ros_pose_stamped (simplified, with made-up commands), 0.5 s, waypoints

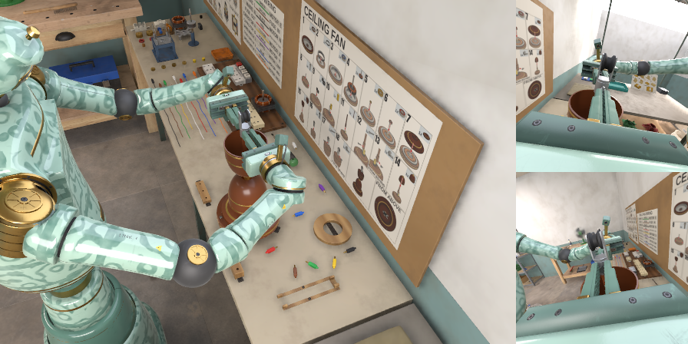R 555 -30 372, -8 100 2, 100 8 -1, 10. L 553 37 365, 0 -100 1, -100 0 0, 2. Base. Camera 250 -867 1103, 26 67 -70, 93 -37 -1
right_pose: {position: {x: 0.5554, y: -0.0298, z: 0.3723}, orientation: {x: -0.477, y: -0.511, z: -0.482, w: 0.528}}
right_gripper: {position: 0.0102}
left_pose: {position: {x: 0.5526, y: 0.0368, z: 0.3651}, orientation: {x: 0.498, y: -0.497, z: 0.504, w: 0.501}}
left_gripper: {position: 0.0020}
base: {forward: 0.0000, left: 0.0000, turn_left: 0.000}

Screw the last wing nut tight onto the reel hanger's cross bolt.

right_pose: {position: {x: 0.5563, y: -0.0299, z: 0.3718}, orientation: {x: -0.478, y: -0.511, z: -0.483, w: 0.527}}
right_gripper: {position: 0.0001}
left_pose: {position: {x: 0.5548, y: 0.0351, z: 0.3645}, orientation: {x: 0.498, y: -0.499, z: 0.502, w: 0.501}}
left_gripper: {position: 0.0003}
base: {forward: -0.0001, left: 0.0000, turn_left: 0.000}
